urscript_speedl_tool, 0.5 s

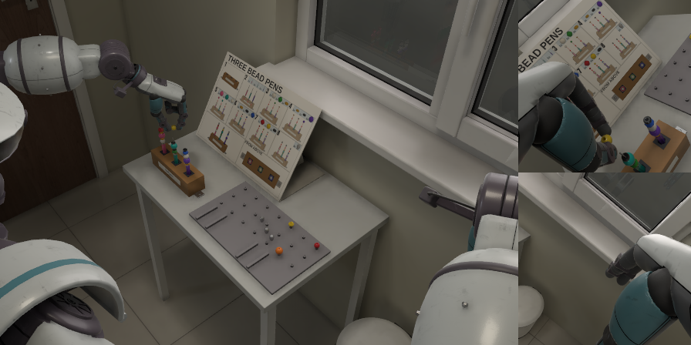R 344 647 506, -1 100 0, 64 1 77, 119, tips 21 -14 152, 30 130 154, 6 130 155. L -244 908 1210, 5 100 1, -97 5 -24, 2, tips 21 -42 153, 24 -72 155, 9 -55 79. Base. Camera 1823, 0 67 74, 100 0 0

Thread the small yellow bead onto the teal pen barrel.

speedl(in_tool([0.000, 0.000, 0.000, 0.00, 0.00, 0.00]), a=5) # right
rq_move(0) # right
set_thumb([0.000, 0.000, 0.000]) # right
set_index([0.000, 0.000, 0.000]) # right
set_middle([0.000, 0.000, 0.000]) # right
speedl(in_tool([-0.007, 0.013, 0.002, 0.00, -0.01, -0.01]), a=5) # left
rq_move(255) # left
set_thumb([0.000, 0.000, 0.000]) # left
set_index([0.000, 0.000, 0.000]) # left
set_middle([0.000, -0.002, 0.000]) # left
set_base([0.000, 0.000, 0.000])
